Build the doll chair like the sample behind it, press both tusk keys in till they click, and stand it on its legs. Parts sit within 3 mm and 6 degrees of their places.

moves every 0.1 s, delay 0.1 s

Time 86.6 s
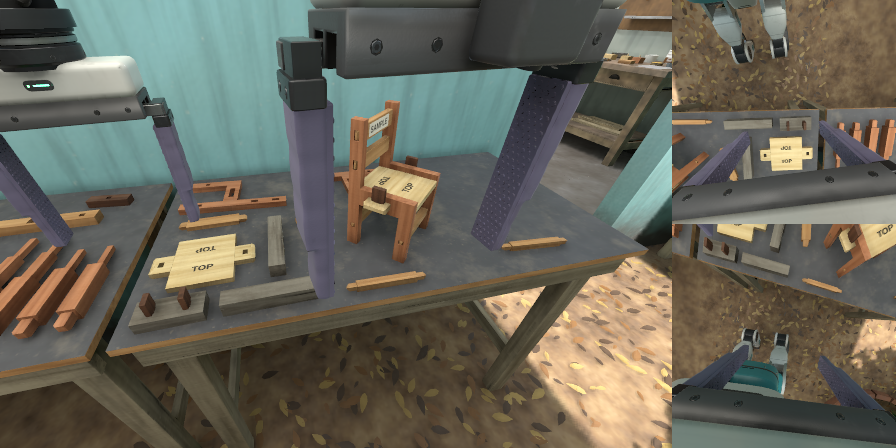C537 R515541289500600500594500533128e588490294 L439557319500600500406500466128e403503255 E480537

hold
R500498500 L500498500
R500492500e500492500 L500492500e500492500
R500484500e500483500 L500484500e500483500
R500477500e500478500 L500477500e501478500
R500474500e499477499 L500474500e502478500
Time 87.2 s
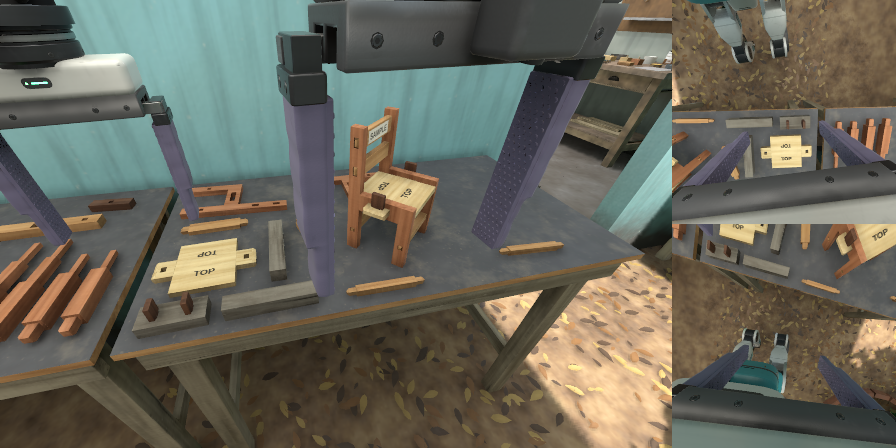C537 R515541289500600500594500533128e588491294 L439556319500600500406500466128e403504255 E480537

R500477500e499479499 L500477500e501479500
R500480500e500480500 L500480500e500480500
R500481500e500480500 L500480500e500480500
R500481500e500480500 L500481500e500481500
R500482500e500481500 L500482500e500481500
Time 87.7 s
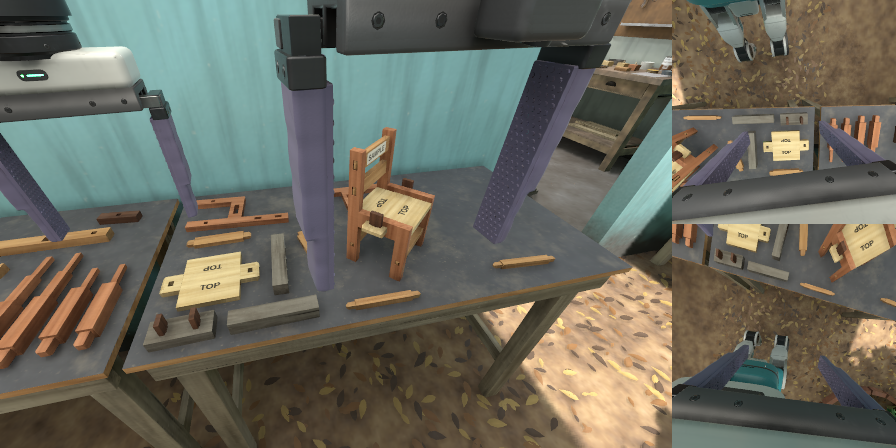C537 R515540289500600500594500533128e588491293 L439555319500600500406500466128e403503255 E480537

R500483500e500482501 L500484500e499482500
R500489500e501484502 L500488500e498484500
R500496500
hold
hold
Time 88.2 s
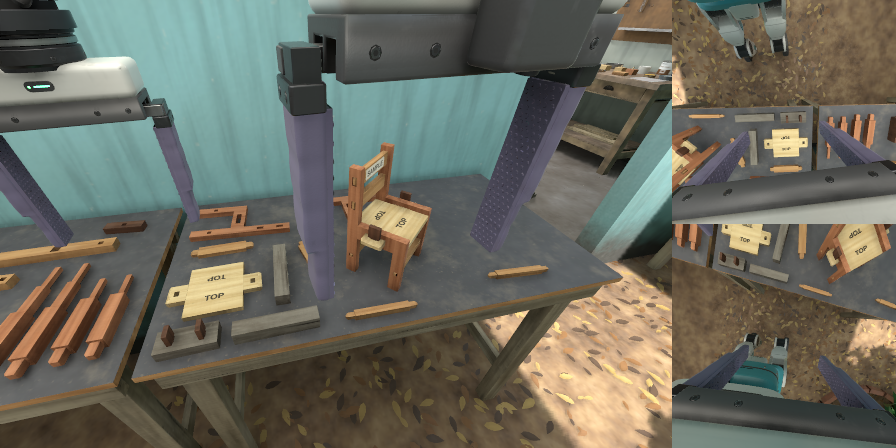C537 R515542289500600500594500534128e588490294 L439557319500600500406500466128e403503255 E480537

hold
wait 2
R501499501
R502499502500501500500
R504498504501503500500
R506497506502504500500e507497493
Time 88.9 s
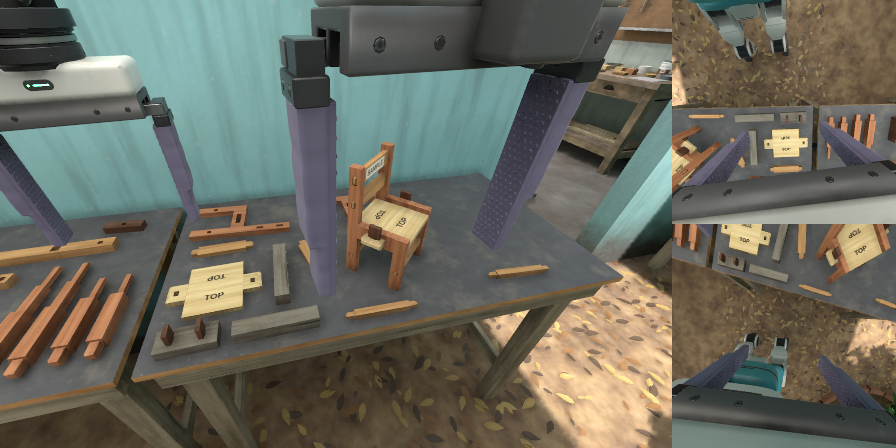C537 R515541290500600500594500533128e589490294 L439557319500600500406500466128e403503255 E480537

R508497508502505500500e509496490
R510496509501507501500e511498489
R512495511502508501500e513498488
R515494512502508501500e514498486
R517494512502509501500e516499485
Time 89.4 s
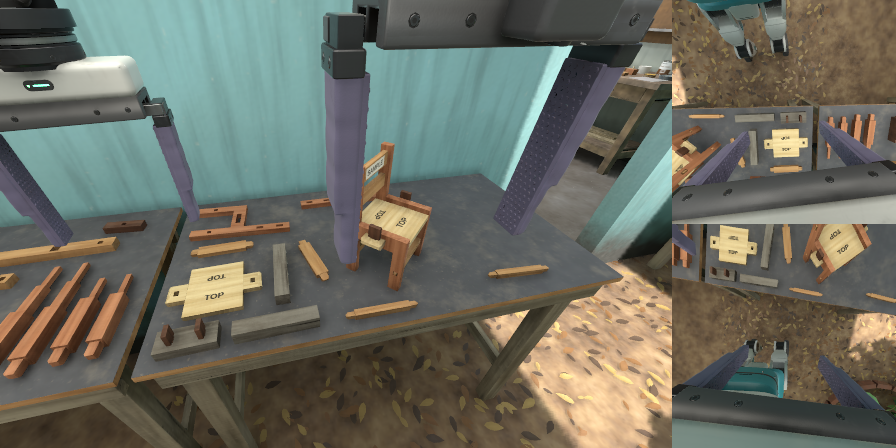C537 R520539294499600503598500522128e594489288 L439557319500600500406500466128e403503255 E480537

R520493513502511502500e518501483
R522493514502512502500e519502481
R524493513502512503500e520503480
R525493512502512504500e522505480
R527493512501513505500e522508479
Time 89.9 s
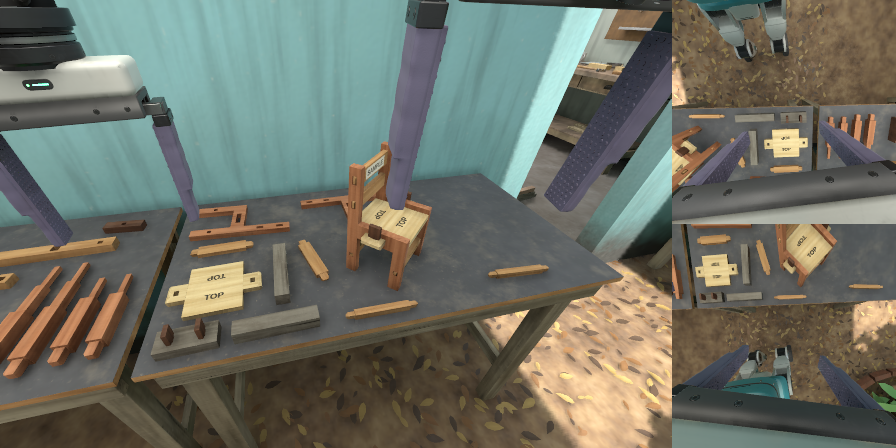C537 R532536302495600507600505501128e604490279 L439557319500600500406500466128e403503255 E480537

R529494511500513506500e522510479
R529495509500512506500e522513479
R529498508499512507500e522515480
R529500507498512508500e522519481
R528502506498511509500e521521483
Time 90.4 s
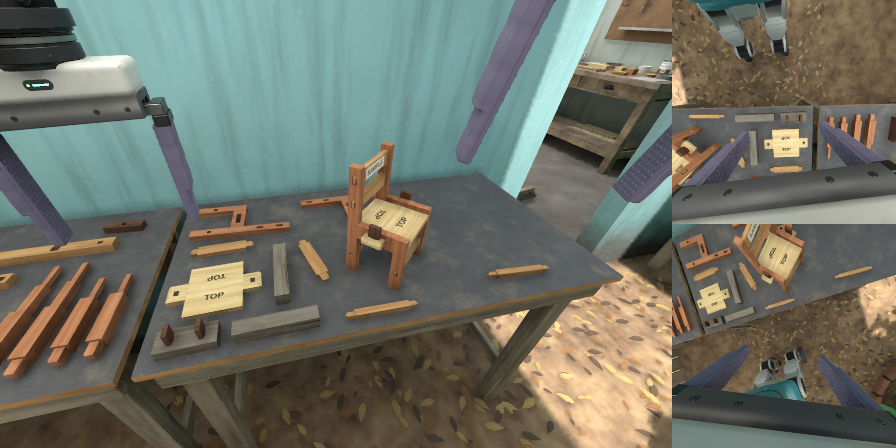C537 R547533307484598509596517477128e618497267 L439557319500600500406500466128e403503255 E480537

R525504505497510509500e520524485
R522506503496508510500e518526489
R520509503496507510500e517528491
R516511503495505510500e515529494
R512513502494504511500e512529498
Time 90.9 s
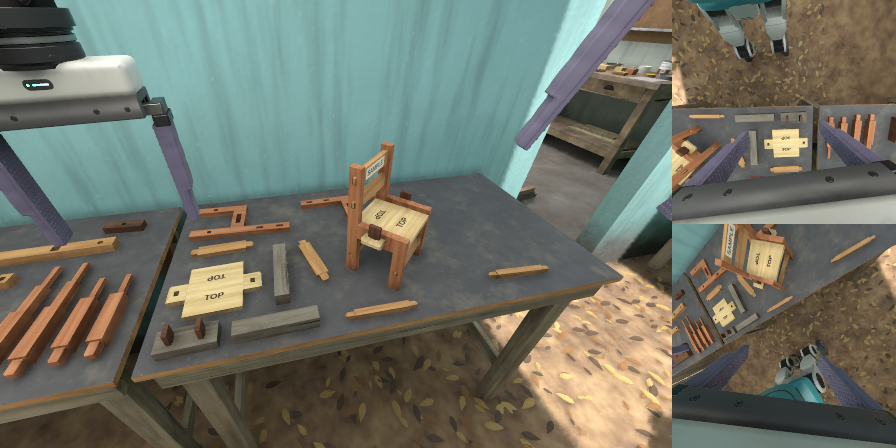C537 R561536310466594507585533459128e629512260 L439557319500600500406500466128e403503255 E480537

R507514502494502510500e510529501
R503515502494500509500e507528506
R499515502494499509500e505528508
R494515502494497508500e503527512
R490515502494495507500e500524517
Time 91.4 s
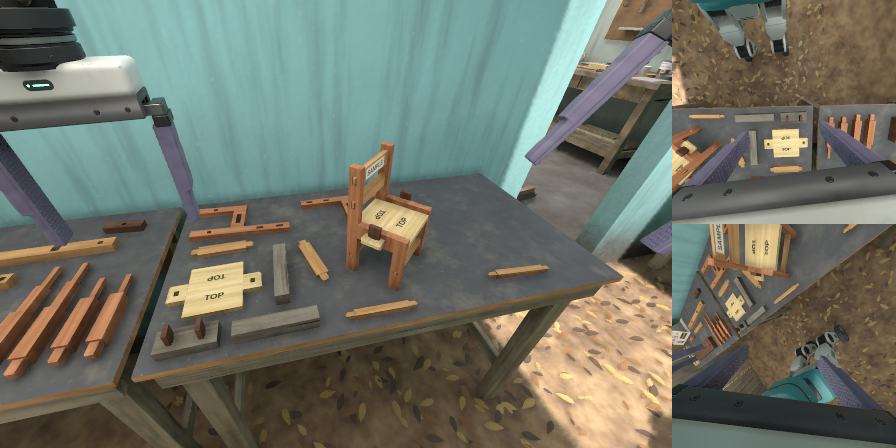C537 R564543311448585497575545452128e634529262 L439557319500600500406500466128e403503255 E480537

R487514502494494506500e498522520
R485512501495493505500e496518522
R483510500495493503500e493515523
R481509500496492501500e491512524
R481508499497492500500e489508525
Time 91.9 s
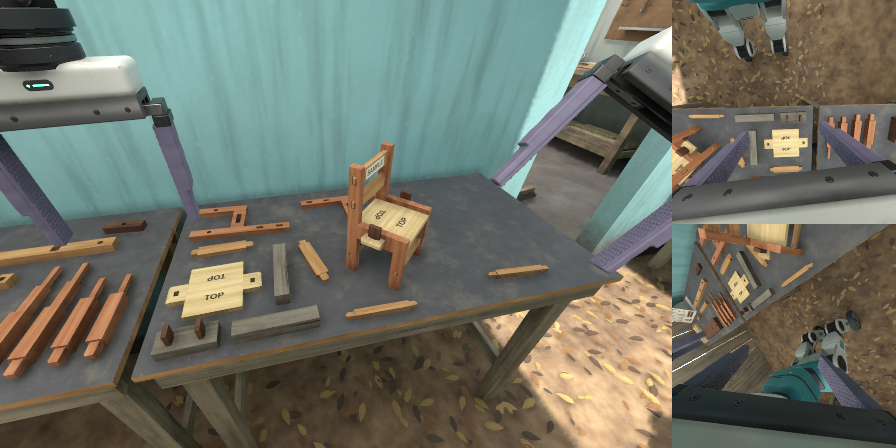C537 R557550312440578482576548456128e632540273 L439557319500600500406500466128e403503255 E480537

R481507498497492499500e490502522 Le500499500
R482506498498491498500e489497521 Le501500500
R481504498498491497500e486494522
R483504498498492496500e487493520
R486504497499493495500e489489515
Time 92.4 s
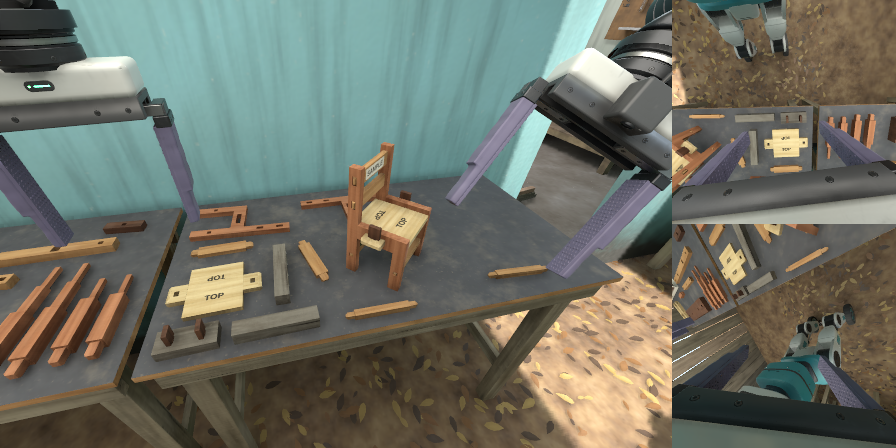C537 R546554311446578468583544467128e626541286 L439557319500600500406500466128e403503254 E480537

R489503498501494494500e489487514
R491503498501495494500e489488513
R492503498500496494500e490488511
R494503499501496493500e490485509
R495502500502497493500e491484507
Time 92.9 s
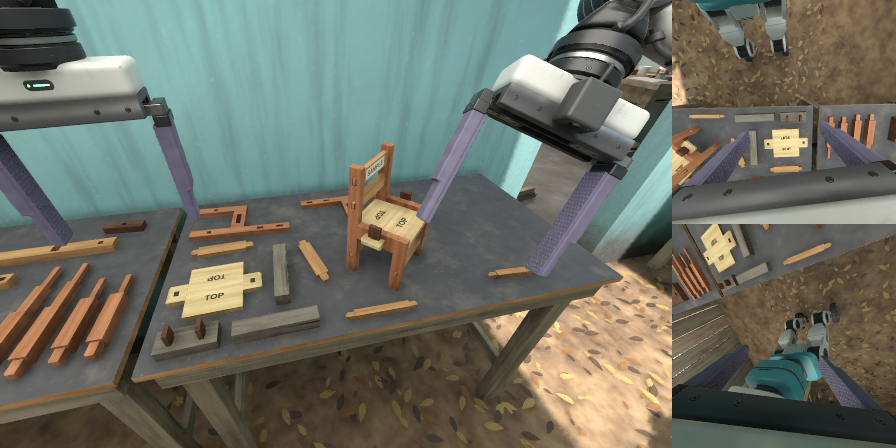C537 R540556310459583462591534477128e620535294 L439557319500600500406500466128e403503254 E480537

R496501500502497494500e492484505
R498501500501498494500e493486504
R500501500501499495500
R500501500501499495500e495490502
R500500501502499495500
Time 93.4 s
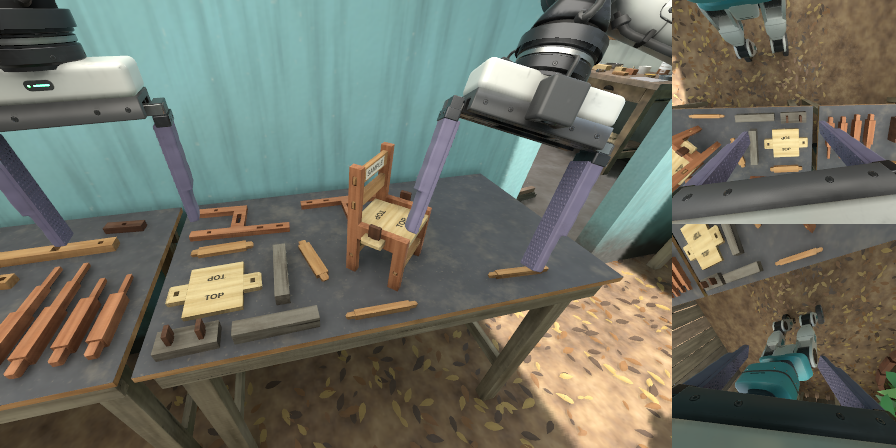C537 R538557310472588463596523482128e615527297 L439557319500600500406500466128e403503254 E480537

R500500501502499496500e496490500
hold
R501500500500500498500
hold
Re500496499
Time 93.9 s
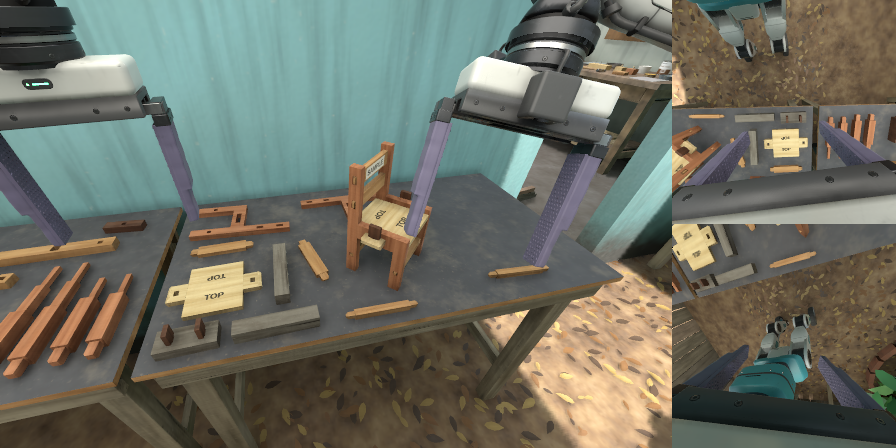C537 R539557310478591464597517484128e613522298 L439557319500600500406500466128e403503254 E480537

hold
hold
hold
hold
B504500500
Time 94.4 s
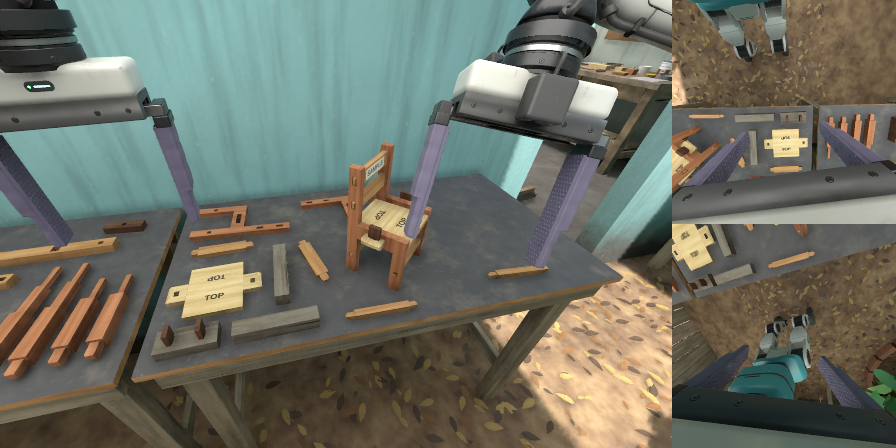C537 R539557310479591464597516484128e613522297 L439557319500600500406500466128e403503254 E480537

B516500501
B531500503
B544500504
B551500504
B550500504
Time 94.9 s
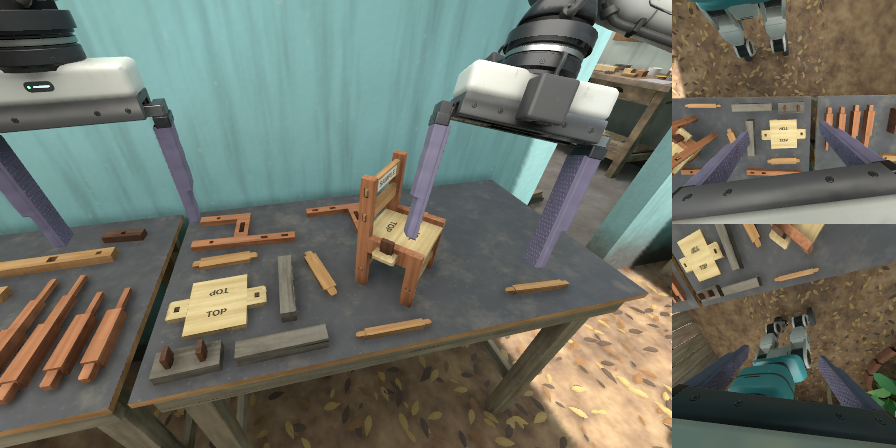C537 R539557310479591465597516483128e614522294 L439557319500600500406500466128e404503252 E480537

B543500504
B530500503
B513500501
R501499498501500500500 B505500494
B508500480
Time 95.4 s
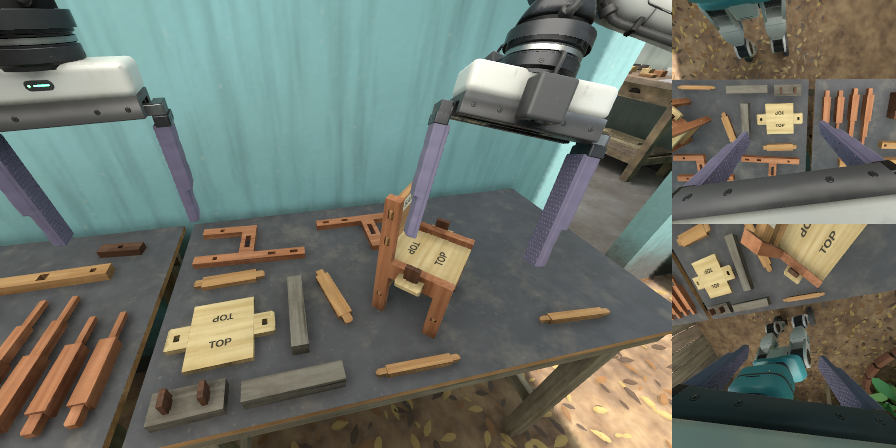C537 R539557310479591464597516484128e613522297 L439557319500600500406500466128e403503254 E480537

R501500500 L501500501 B517500465
B525499451
B532498441
R501500500 L502500500 B535498434
R501500500 B536498432
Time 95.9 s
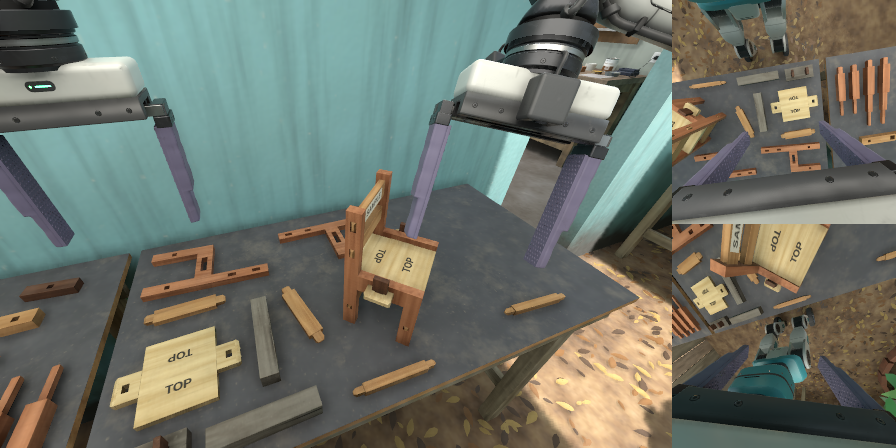C537 R539557310479591465597516484128e612522298 L439557319500600500406500466128e403503250 E480537

B535498434
B532498439
B527499448
B520499461
L499499499 B512500477
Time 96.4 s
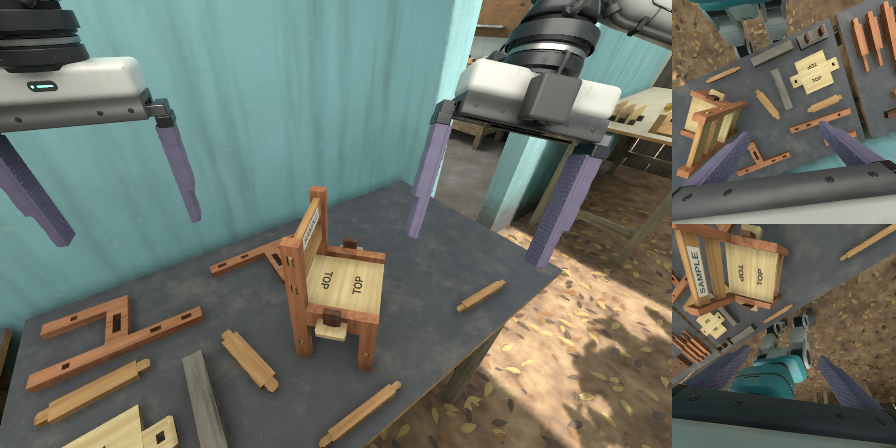C537 R539557310479591465597516484128e612522297 L440557319500600500406500466128e403503252 E480537

R499499499 B504500492
L498499498
R499500499
hold
hold
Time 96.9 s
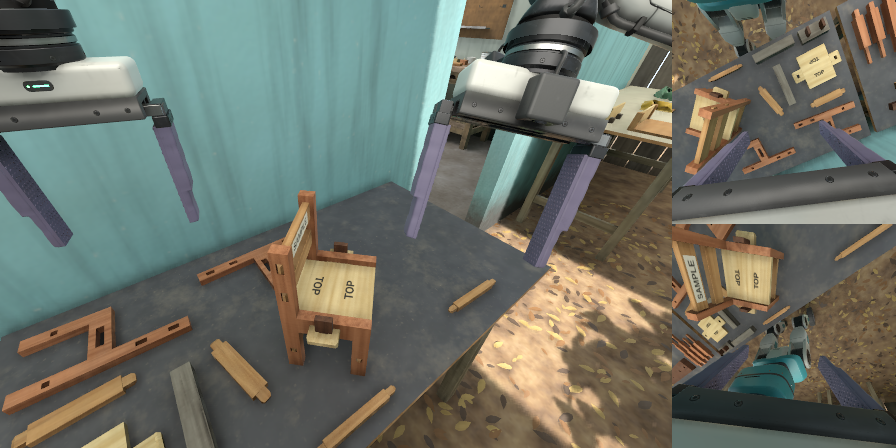C537 R539557310479591465597516484128e613522297 L439557319500600500406500466128e403503255 E480537

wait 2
E503503
E520518
E547541
E568560
E571563
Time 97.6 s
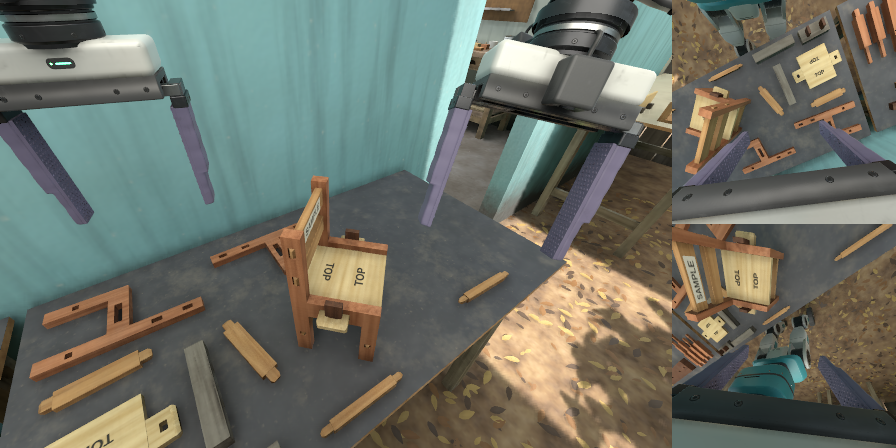C541 R545556307476591466596516476128e618520289 L446556324500600500404500474128e405501262 E485541

E552546
hold
hold
hold
hold
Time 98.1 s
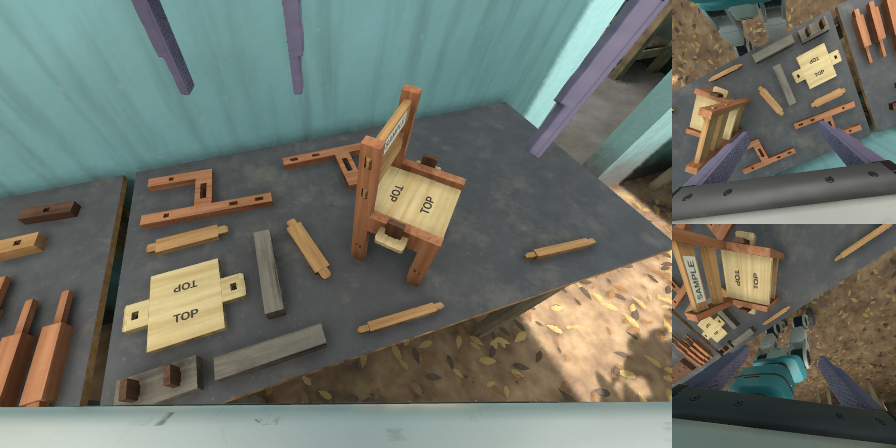C554 R563552295468591474586516452128e629516258 L472551337500600500400500499128e416497288 E500554

hold
hold
L493509504500499500460
L486520509499498500460
L477532514498497500460
L471539518499496500500
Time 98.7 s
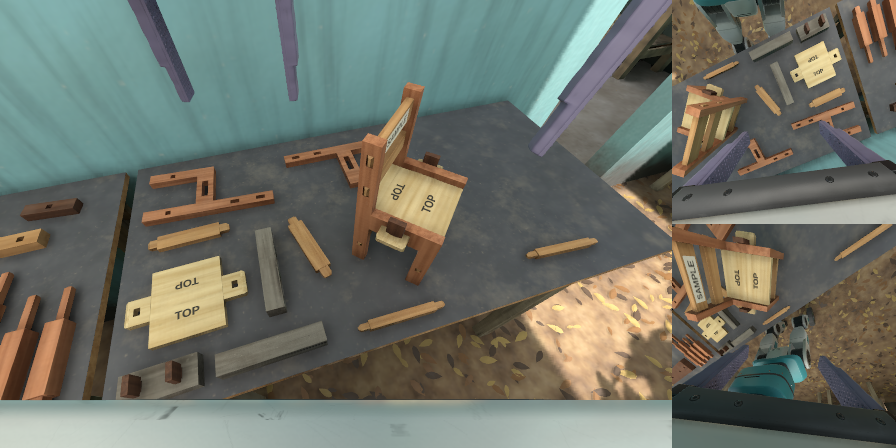C554 R563552295468591474586516452128e629516258 L468557340500600499400500498128e415499289 E500554

L468544519499496500500
L467546520499496500469e486521504
L467547520499496500500
L466546519500496500500
L466547518501496500500
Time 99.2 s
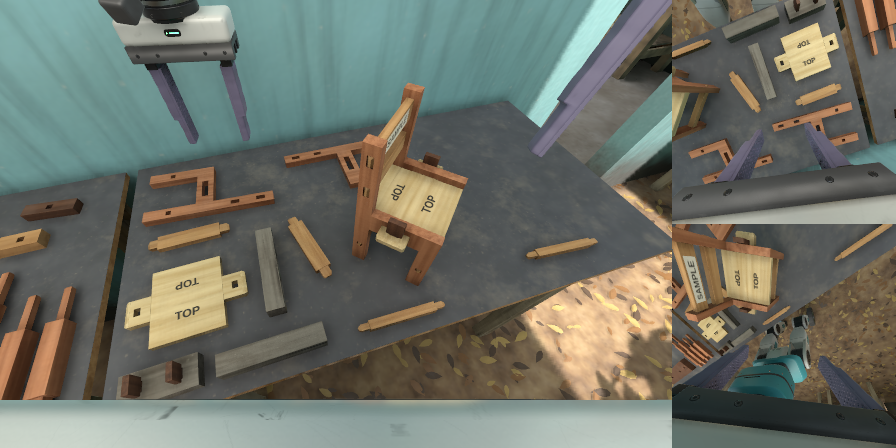C554 R563552295468591474586516452128e629516258 L450583350500600496401500490076e407512292 E500554

L466547519501495501500
L466547518501495501500
L467546517501495500500
L467545516502496500500
L469542515503496501500e499520502
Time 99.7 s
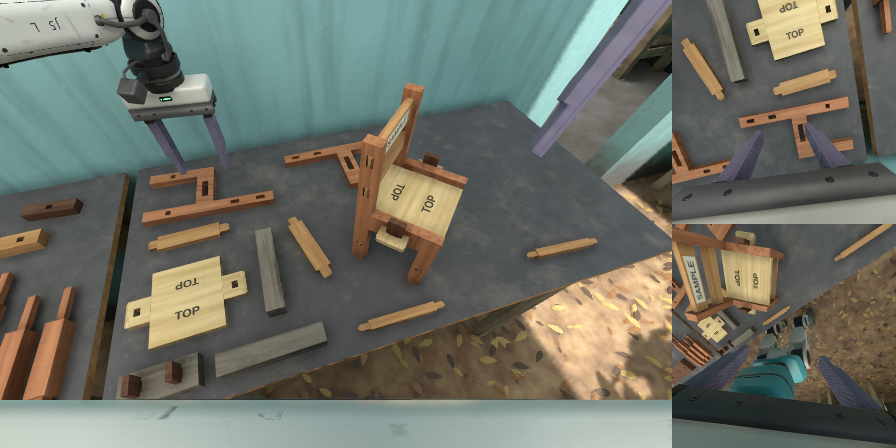C554 R563552295468591474586516452128e629516258 L431609360501600497402500481076e403527294 E500554

L476534512502497501500
L484523508502498500500
L492511504
hold
L500500500
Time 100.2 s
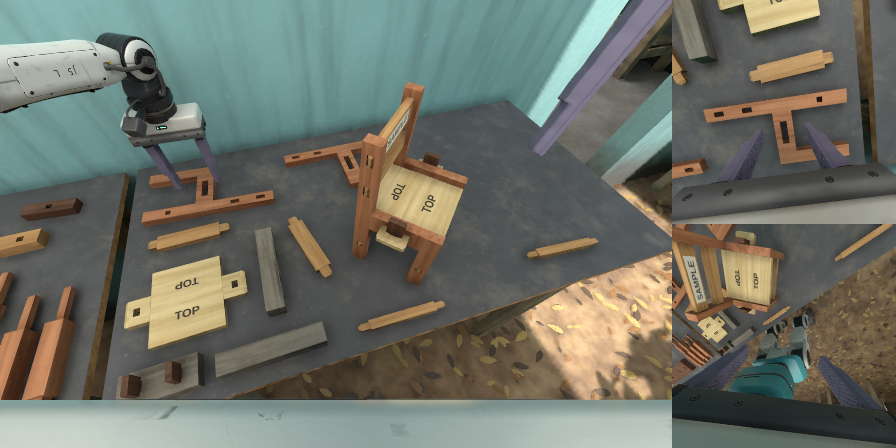C554 R563551295468591474586516452128e629516258 L421623365501600500403501477076e403535295 E500554

hold
L500501500500500501482
L501507500
L502514501
L501521501500499500500
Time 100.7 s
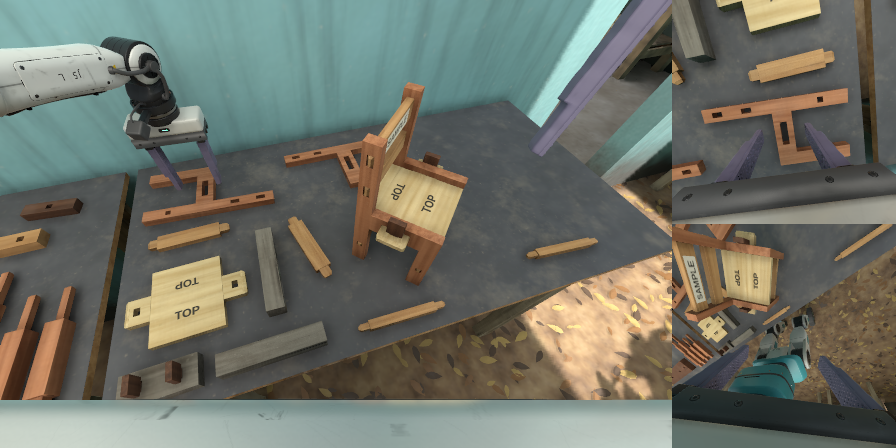C554 R563552295468591474586516452128e629516258 L421625365500600500403500477070e403536295 E500554

L500524500
L500520500
L500514500
L500507500
hold
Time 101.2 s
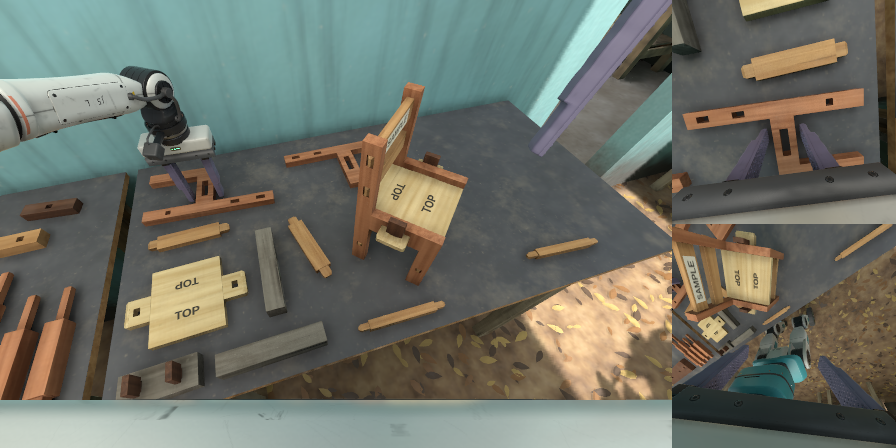C554 R563552295468591474586516452128e629516258 L422634365500600500403500476058e405542296 E500554

hold
L500500500500500500460
L500500500500500500460
L500500500500500500460
hold
L500500500500500500460
L501500500500500500490
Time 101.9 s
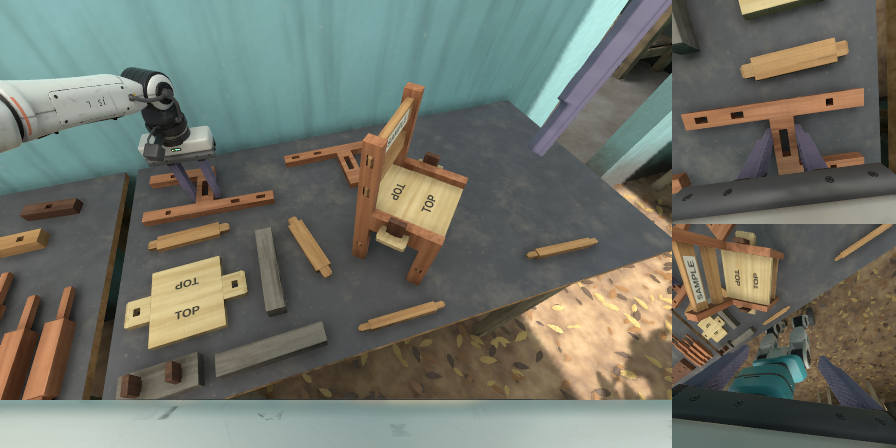C554 R563552295468591474586516452128e629516258 L422635365499600500403499476039e405542296 E500554

L500500500500500500490
L500500500500500500490
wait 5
L500490500
L501480500500499499500
L504474499499491499500
L507475496499483500500
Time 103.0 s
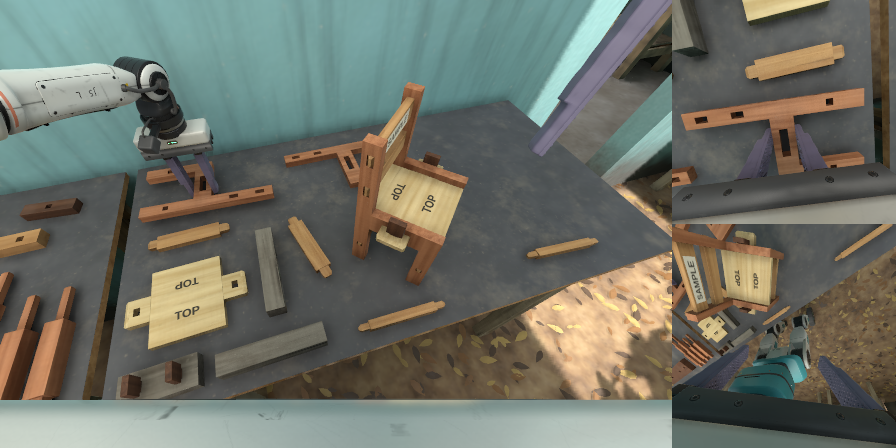C554 R563551295468591474586516452128e629516258 L422629365500600500404500473039e404540295 E500554

L509481495499477501500
L509488495498474501500
L510493495498473500500e505492503
L509495496498473500500
L509496496499473500500
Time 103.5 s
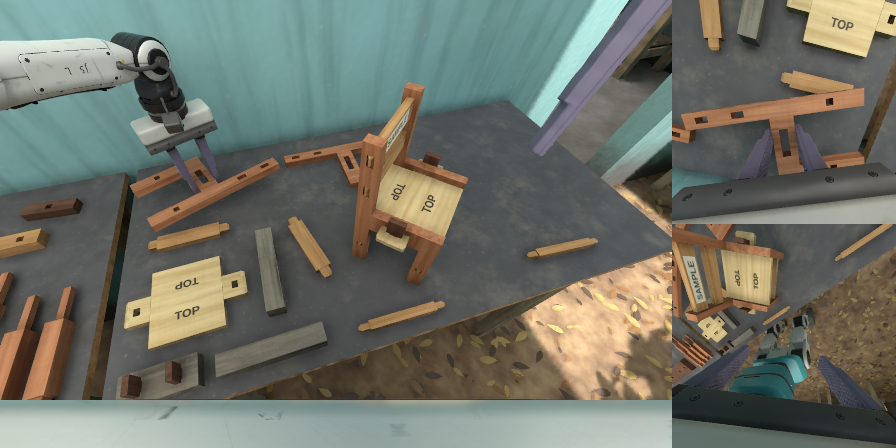C554 R563552295468591474586516452128e629516258 L427622362500600497427498432039e404534295 E500554

L509497496499473500500
L509498496498473500500
L509498496498474500500
L508498497499474500500
L508498497499473500500
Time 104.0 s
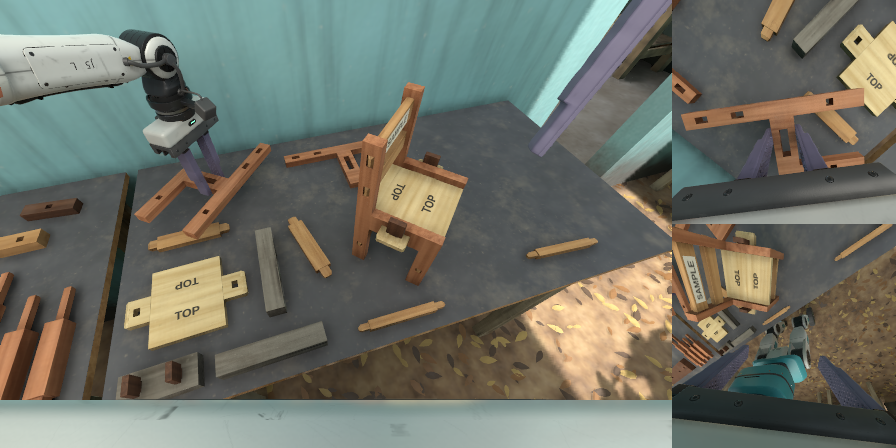C554 R563552295468591474586516452128e629516258 L432621360502600495470496405039e406532296 E500554

L507498497498473501500
L507498497498473501500e504494501
L506498497499473500500
L506498497499473500500
L506499498498473500500
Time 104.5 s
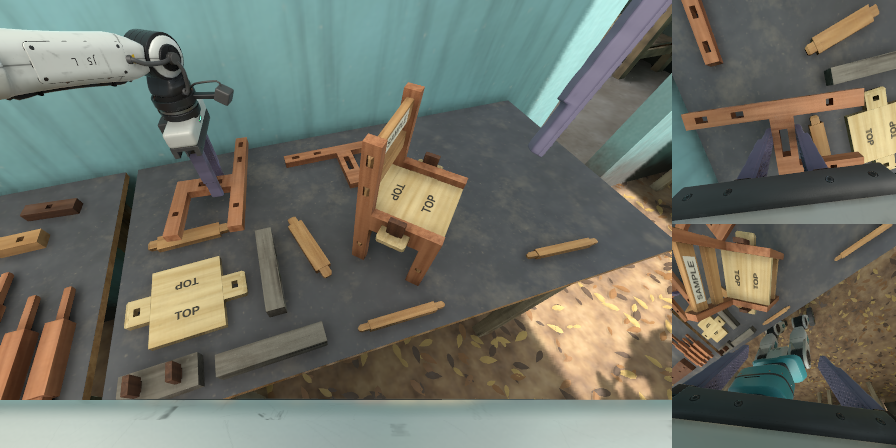C554 R563552295468591474586516452128e629516258 L436620358504600494522493403039e406530296 E500554

L506499499498473501500
L504499500499473501500
L503499502499473501500
L502499503499473501500
L502499503499473501500
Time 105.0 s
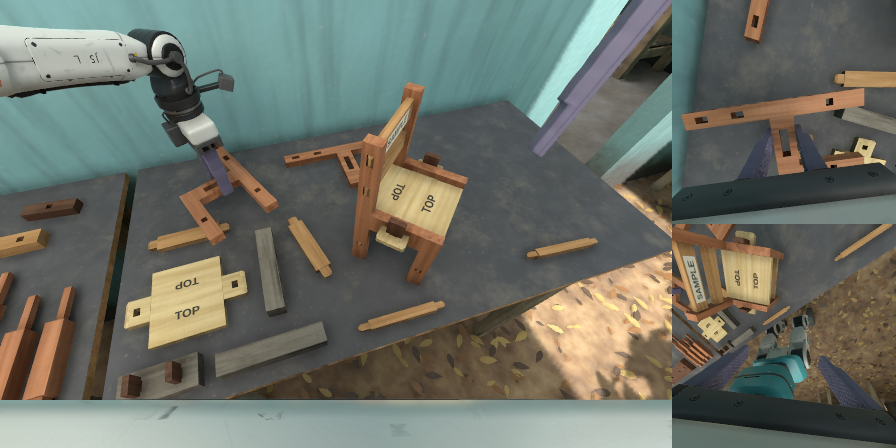C554 R563552295468591474586516452128e629516258 L438620359506600494569491428039e407529297 E500554

L501499504500473501500
L501499505500473501500
L501500505500473501500
L501501505500473501500
L501501504500473501500
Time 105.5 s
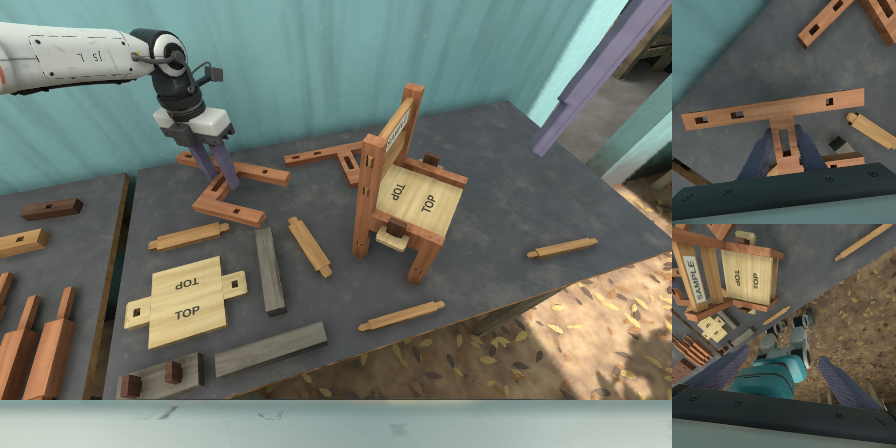C554 R563552295468591474586516452128e629516258 L439620361507600497596493473039e409529297 E500554

L500502504500473502500
L500504504500474502500e500507501
L501505504500474502500e500509501
L500506503500473502500
L502507503500473502500
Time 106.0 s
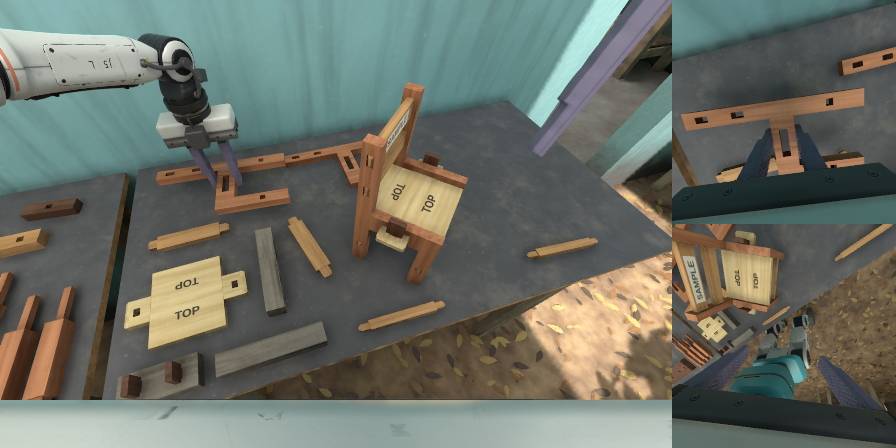C554 R563552295468591474586516452128e629516258 L439623363504600499597496525039e410530298 E500554

L503510502500474502500
L504512501500476502500e505509503
L504511501500481502500e505510503
L503509501500486501500
L502505501500493500500
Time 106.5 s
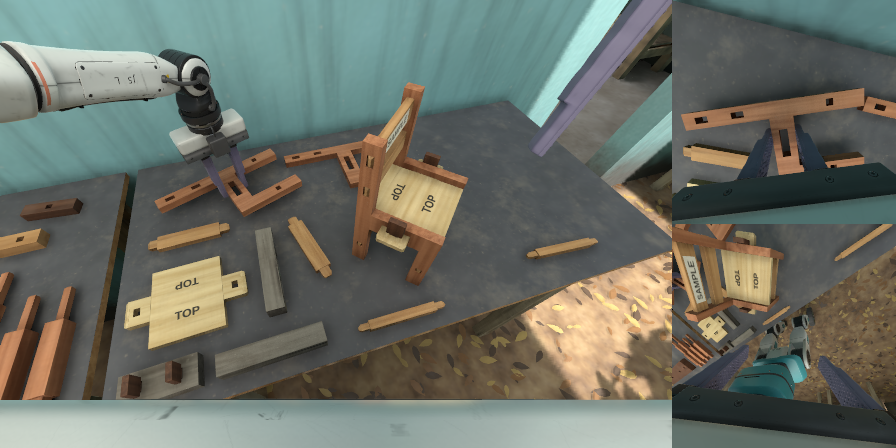C554 R563552295468591474586516452128e629516258 L441628364500600500579500562039e413534299 E500554

hold
hold
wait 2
L500504500500499500500
L500510500
L500512500
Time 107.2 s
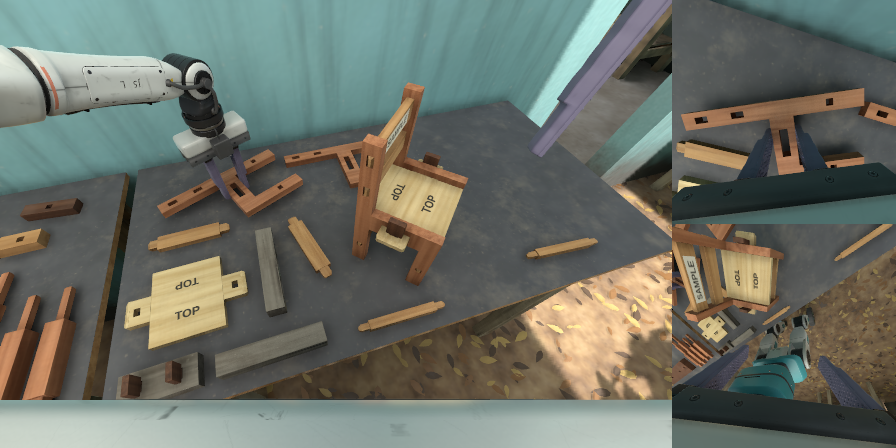C554 R563552295468591474586516452128e629516258 L441630365500600500574500567039e414535300 E500554

L500510500501500500500
L500505500
hold
hold
hold
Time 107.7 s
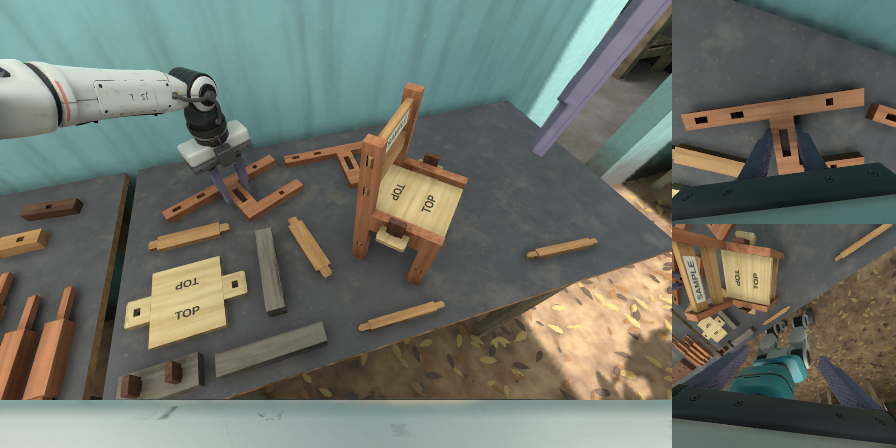C554 R563552295468591474586516452128e629516258 L441635365500600501574499567039e415538300 E500554

L500500500500500500512
hold
hold
hold
hold
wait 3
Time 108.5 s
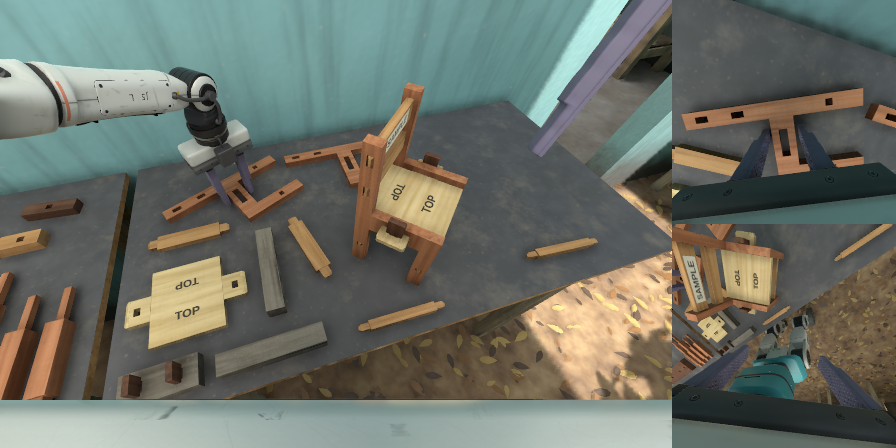C554 R563552295468591474586516452128e629516258 L441635365500600501574499567051e415538300 E500554

R499504500499501501460 L500495500
R498511500497503502460 L500486500
R496521500495506503460 L499475500
R494531500493508505500 L498465500
R492539500491511507460 L497464500499499500500
